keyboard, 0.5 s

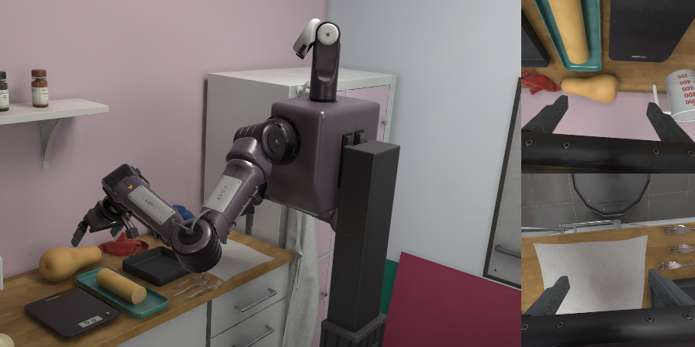R -37 707 1729, 0 100 0, -64 0 -77, 110. L -416 620 1451, -48 77 41, -67 -3 -74, 110. Base. Camera 1708, 2 27 96, 100 -6 0

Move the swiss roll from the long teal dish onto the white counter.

L> a3 f3 w13 i2 q4 j4
